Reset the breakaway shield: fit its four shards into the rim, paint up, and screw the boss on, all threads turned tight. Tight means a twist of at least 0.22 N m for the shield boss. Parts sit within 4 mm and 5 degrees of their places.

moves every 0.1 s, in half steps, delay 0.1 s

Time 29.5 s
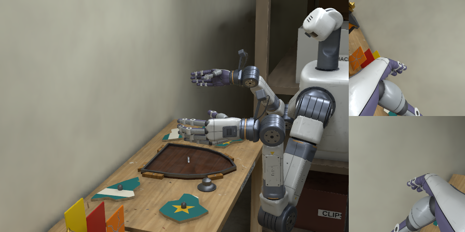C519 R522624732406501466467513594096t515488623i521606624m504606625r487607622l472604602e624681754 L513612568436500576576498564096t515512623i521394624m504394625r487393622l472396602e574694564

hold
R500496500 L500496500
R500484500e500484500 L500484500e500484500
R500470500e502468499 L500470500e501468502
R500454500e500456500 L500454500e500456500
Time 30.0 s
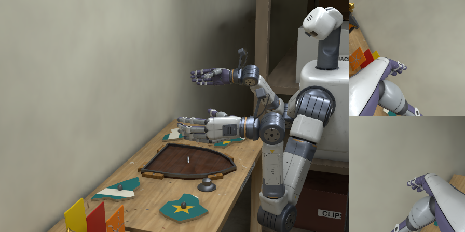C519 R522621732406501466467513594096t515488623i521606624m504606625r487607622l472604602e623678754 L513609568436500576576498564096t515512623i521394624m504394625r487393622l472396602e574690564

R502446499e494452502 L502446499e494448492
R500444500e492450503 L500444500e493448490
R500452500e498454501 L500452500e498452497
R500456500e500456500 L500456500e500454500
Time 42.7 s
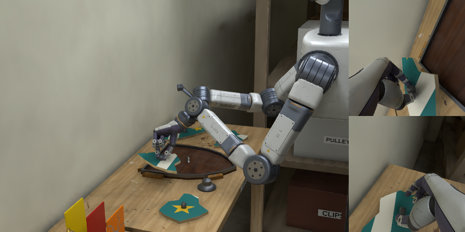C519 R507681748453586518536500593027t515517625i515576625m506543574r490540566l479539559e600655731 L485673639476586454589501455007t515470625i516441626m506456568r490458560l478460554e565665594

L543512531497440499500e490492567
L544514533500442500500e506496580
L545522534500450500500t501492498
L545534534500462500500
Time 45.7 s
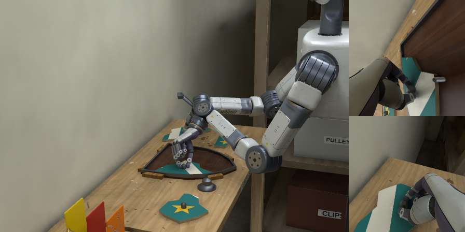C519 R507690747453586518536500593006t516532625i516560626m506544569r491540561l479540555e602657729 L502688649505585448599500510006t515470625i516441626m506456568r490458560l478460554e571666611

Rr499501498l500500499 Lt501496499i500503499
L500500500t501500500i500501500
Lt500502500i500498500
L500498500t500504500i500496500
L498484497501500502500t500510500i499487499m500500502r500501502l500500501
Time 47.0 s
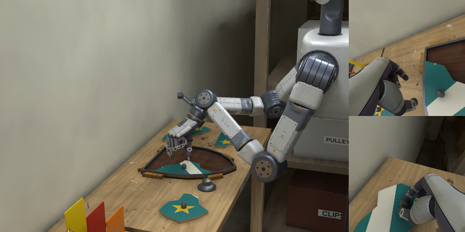C519 R507690747453586518536500593005t516532625i516561626m506544568r490541560l478540555e602656729 L499670635499600499597501526028t515483624i515424625m506456574r490459565l478461559e576670600

Re499496506 L483474408559492515500e528506374
L485480399551508511500r500501501e532496362
L490490400532532507500e533486371
L496496416511550505500e522478386
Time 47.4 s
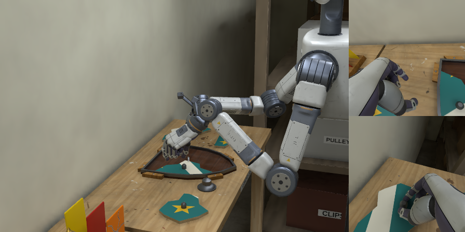C519 R507690747453586518536500593005t516532625i516561626m506544568r490541560l478540555e601656729 L495666617493594532598501520028t515483624i515424625m506456574r490460566l478461559e582670574

L500502437494558502500
L504506456484560501500
L504508466478560503500
L507508471476558504500
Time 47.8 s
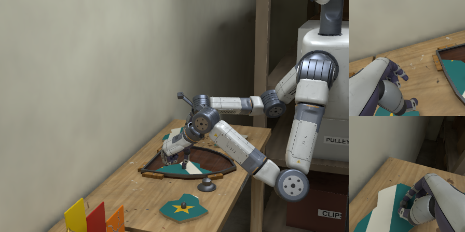C519 R507690747453586518536500593005t516532625i516561626m506544568r490541560l478540555e601656729 L496666606503597524598502479028t515483624i515424625m506456574r490460566l478461559e582663557

L507510471477558506500
L508510473477558509500
L508510473478558510500
L508510473480558514500e500470461
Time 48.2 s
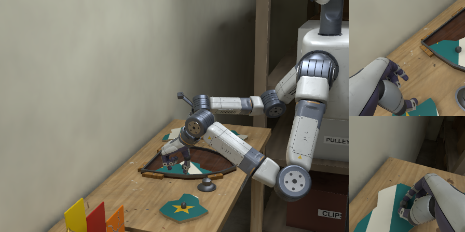C519 R507690747453586518536500593005t516532625i516561626m506544568r490541560l478540555e601656729 L498668599504600506582501442028t515483624i515424625m506456574r490460566l478461559e579655545

L508512473481558515500e505474465
L510512472484558518500e511474466
L511512470486558519500e514476467
L511514470487560521500
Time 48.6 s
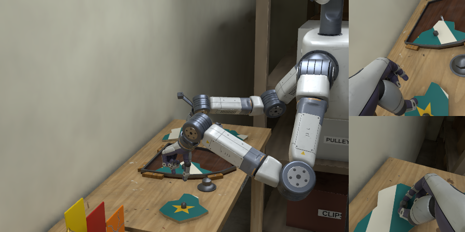C519 R507690747453586518536500593005t516532625i516561626m506544568r490541560l478540555e601656729 L499671593492600496552500414028t515483624i515424625m506456574r490460566l478461559e581650538

L510516469489558522500
L510516469491558523500
L510516469494558523500
L509518470497558524500
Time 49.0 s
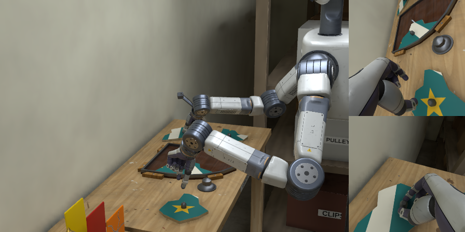C519 R507690747453586518536500593005t516532625i516561626m506544568r490541560l478540555e601656729 L501674587474597496514500401028t515483624i515424625m506456574r490460566l478461559e585646533

L509520470500558524500
L508522473503554522500e513500498
L508522476504548519500e508504502
L505522482503538515500
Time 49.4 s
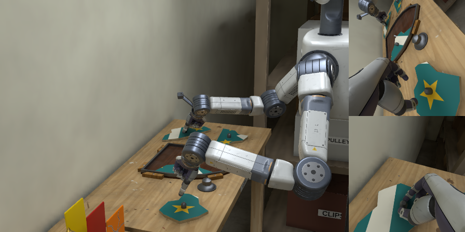C519 R507690747453586518536500593005t516532625i516561626m506544568r490541560l478540555e601656729 L502677582460591510477500403028t515483624i515424625m506456574r490460566l478461559e588646532

L503524486502528511500
L502520492502516506500
L501512497
hold
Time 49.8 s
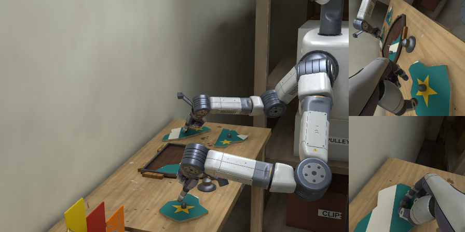C519 R507690747453586518536500593005t516532625i516561626m506544568r490541560l478540555e601656729 L502681580457589517464500407028t515483624i515424625m506456574r490460566l478461559e588646532

hold
hold
R501480497500498500500
R500458493500492500500
R500442483500472500500
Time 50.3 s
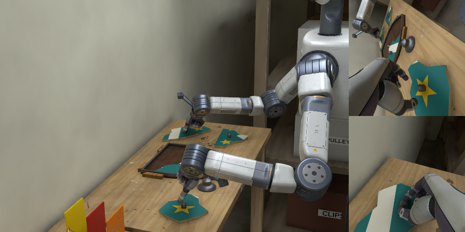C519 R507688747453586518535500593005t516532625i516561626m506544568r490541560l478540555e602656730 L502681580457589517464500407028t515483624i515424625m506456574r490460566l478461559e588646532

R502444472500452500500
R507452464500442500500e543498553
R505462458501438502500e543494553
R503472452500436500500e541492550
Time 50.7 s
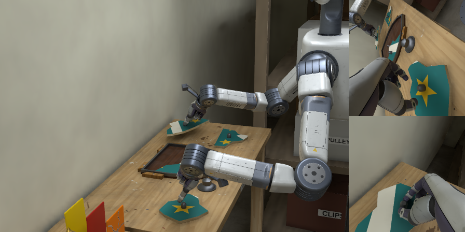C519 R507677740450586502504500600005t516532625i516561626m506544568r490541560l478540555e609655739 L502681580457589517464500407028t515483624i515424625m506456574r490460566l478461559e588646532

R502480446500434500500
R503482444500436500500
R503488444500436500500
R502492443498436501500
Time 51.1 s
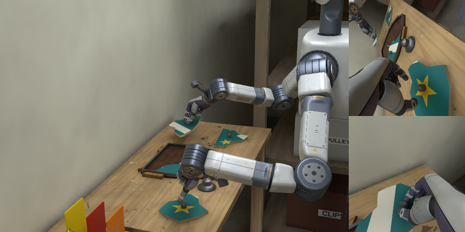C519 R508673728454587480460500592005t516532625i516561626m506544568r490541560l478540555e616654747 L502681580457589517464500407028t515483624i515424625m506456574r490460566l478461559e588646532

R501496444498436501500e517476539
R501498444498436501500
R499498442500436500500
R501502441500436500500
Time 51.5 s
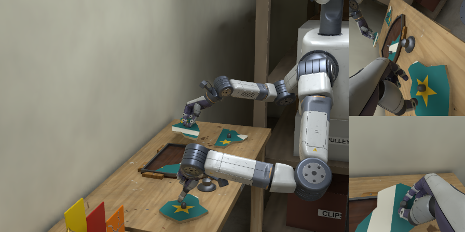C519 R509672716467586462424500565005t516532625i516561626m506544568r490541560l478540555e618649754 L502681580457589517464500407028t515483624i515424625m506456574r490460566l478461559e588646532

R499504442500436500500
R498506443499436498500
R497508442497436499500
R498512441498436501500
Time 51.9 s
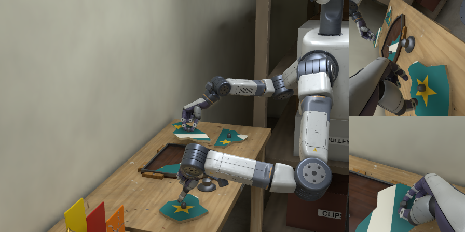C519 R510673704487587452403500526005t515532625i516561626m506544568r490541560l478540555e613644757 L502681580457589517464500407028t515483624i515424625m506456574r490460566l478461559e588646532

R498516441500440500500
R499526442500450500500
R500536447500464500500
R500544461500480500500
